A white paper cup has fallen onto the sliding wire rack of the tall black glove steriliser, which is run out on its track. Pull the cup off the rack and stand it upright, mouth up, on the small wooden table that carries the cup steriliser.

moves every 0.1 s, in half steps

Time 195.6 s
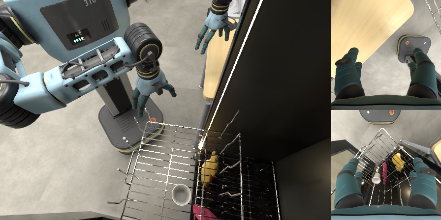C560 R483616327500600501583500555111t519434631i519566631m481566631r481434631e413569299 L542621401500600500417500444112t519566631i519434631m481434631r481566631e519584471

R498498500 L498498500
L498500498498502500500
L497502490494508499500e500510496
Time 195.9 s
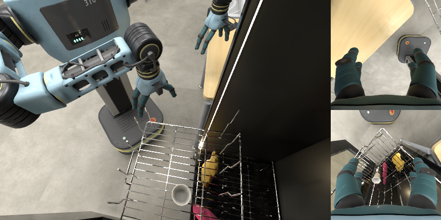C560 R483616327500600501583500555111t519434631i519566631m481566631r481434631e413569299 L542621401500600500417500444112t519566631i519434631m481434631r481566631e519584471

R496500502 L499506472486520496500e501526488
L498508449478534495500e502544484
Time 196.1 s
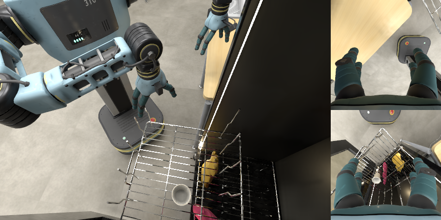C560 R483616327499600501583500555111t519434631i519566631m481566631r481434631e413569299 L542622399500600498415499448112t519566631i519434631m481434631r481566631e519585471

L496508429471548490500e503556472
L494504415467554488500e506560464
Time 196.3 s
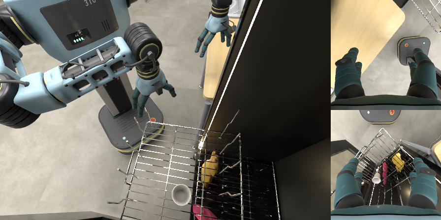C560 R483616327500600500583500555111t519434631i519566631m481566631r481434631e413569299 L542623394501600490409497458112t519566631i519434631m481434631r481566631e519589469

L491500410467554486500e509556459
L489496420473546487500e511546461
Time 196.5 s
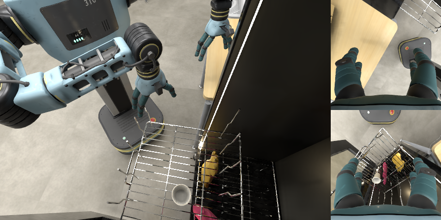C560 R483616327499600500583500555111t519434631i519566631m481566631r481434631e413569299 L542623386503598481404497474112t519566631i519434631m481434631r481566631e520594466

L491494444481532490500e508532471
L494494469489518495500
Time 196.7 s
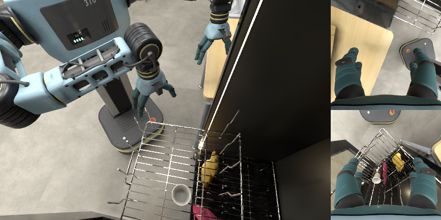C560 R483616327499600500583500555111t519434631i519566631m481566631r481434631e413569299 L542623380503597475401499485112t519566631i519434631m481434631r481566631e521597463

hold
hold
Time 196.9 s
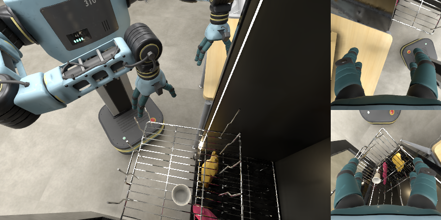C560 R483616327499600500583500555111t519434631i519566631m481566631r481434631e413569299 L541622379503596473401500488112t519566631i519434631m481434631r481566631e521598462

hold
hold
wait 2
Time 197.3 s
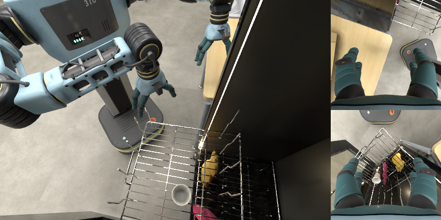C560 R483616327499600501583500555111t519434631i519566631m481566631r481434631e413569299 L541622379503596472401500488112t519566631i519434631m481434631r481566631e521598462

L496498502
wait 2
L496498502
